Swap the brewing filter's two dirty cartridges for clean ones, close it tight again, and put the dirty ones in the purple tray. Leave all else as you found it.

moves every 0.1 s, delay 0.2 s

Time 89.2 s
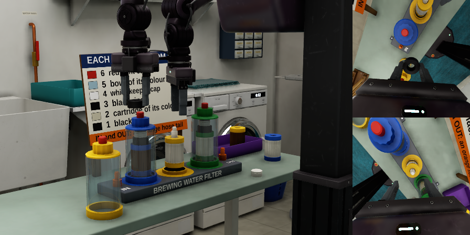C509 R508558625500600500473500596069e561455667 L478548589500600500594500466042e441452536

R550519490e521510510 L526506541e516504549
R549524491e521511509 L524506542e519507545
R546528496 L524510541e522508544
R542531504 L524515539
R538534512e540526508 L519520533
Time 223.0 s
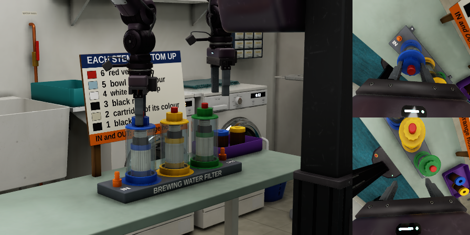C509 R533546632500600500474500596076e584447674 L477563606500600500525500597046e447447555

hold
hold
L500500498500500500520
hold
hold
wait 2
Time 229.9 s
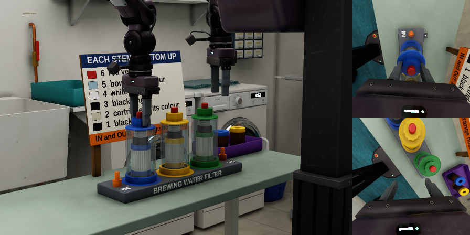C509 R533546632500600500474500596076e584446674 L477564606499600500445499583046e446451554

L501499498500518500500
L501499498500514500500
L501499499500497500500
hold
hold
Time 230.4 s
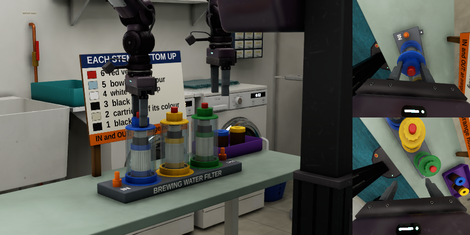C509 R533546632500600500474500596076e584447674 L477564606500600500460500591046e446451553

hold
hold
L502499499500504500500
L502499499500510500500
L502499499500514500500
L502499499500515500500
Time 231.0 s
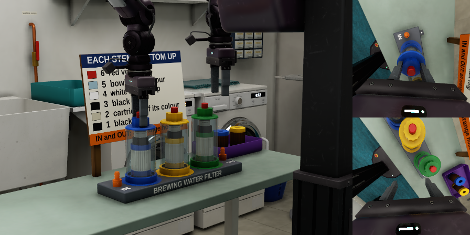C509 R533546632500600500474500596076e584447674 L476564606500600500463500593046e446451553

L502499499500513500500
hold
hold
L502499499500504500529
hold
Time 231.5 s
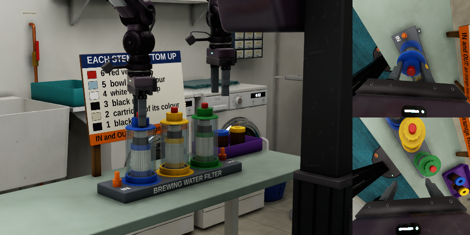C509 R533546632500600500474500596076e584447674 L477564606500600500473500596047e446450554

hold
hold
hold
hold
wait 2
L500498499
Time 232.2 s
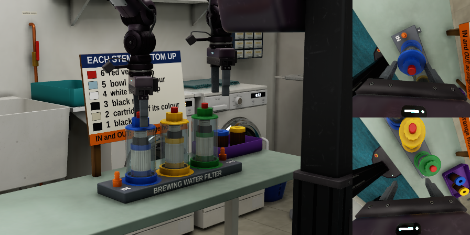C509 R533546632500600500474500596076e584447674 L477563606500600500476500597076e446450554

L500490499
L500480499
L502467498
L503459494
L508463482
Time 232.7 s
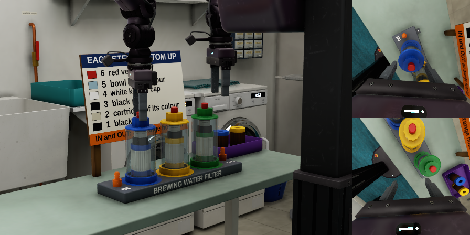C509 R533546632500600500474500596076e584447674 L477555605500600500476500597076e446445551

L513470471
L516479464e497487476
L517486462e497491477
L514491469e497496482
L509494480
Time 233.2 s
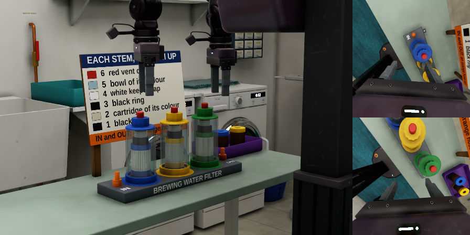C509 R533546632500600500474500596076e584447674 L484540590500600500476499597076e444437538

L505497490
hold
hold
hold
hold
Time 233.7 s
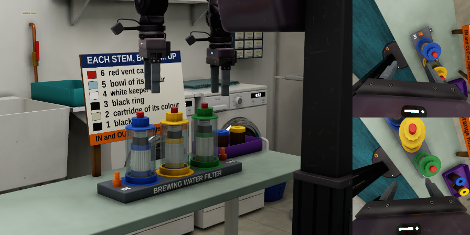C509 R533546632500600500474500596076e584447674 L486539585500600500476500597076e444436535

hold
hold
hold
hold
hold
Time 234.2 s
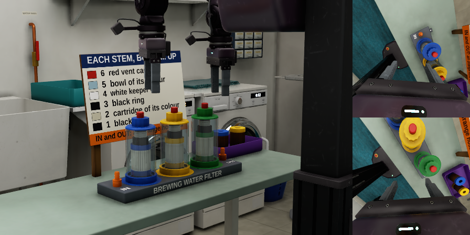C509 R533546632500600500474500596076e584447674 L486539585500600500476500597076e444436535

hold
hold
hold
hold
hold
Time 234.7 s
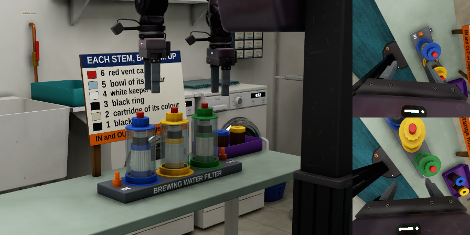C509 R533546632500600500474500596076e584447674 L486539585500600500476500597076e444436535

done
